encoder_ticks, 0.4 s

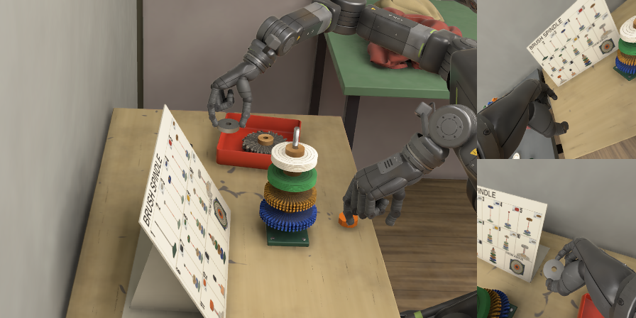R joints 110 40 -92 93 -101 51 -110, 622 -75 188, 0 50 -87, 100 0 0, 29, tips 15 16 124, 14 75 125, 7 45 63, -10 43 56, -22 42 51. L joints 68 88 -23 127 87 -90 38, 394 365 242, 0 0 -100, -100 0 0, 36, tips 15 -12 124, 15 -81 125, 6 -44 74, -10 -40 66, -22 -39 59. Torso joints 174. Base. Camera 724 1479 1027, -7 -85 -51, -100 5 6
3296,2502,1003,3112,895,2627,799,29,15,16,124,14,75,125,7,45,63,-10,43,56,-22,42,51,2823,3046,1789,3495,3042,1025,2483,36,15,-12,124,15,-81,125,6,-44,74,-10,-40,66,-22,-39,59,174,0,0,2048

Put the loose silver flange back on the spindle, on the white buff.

3389,2447,1039,3182,910,2733,927,13,16,34,121,16,59,122,7,45,63,-10,43,56,-21,42,51,2823,3046,1789,3495,3042,1026,2483,35,16,-12,124,15,-81,125,6,-44,74,-10,-40,66,-22,-40,59,174,0,0,2048
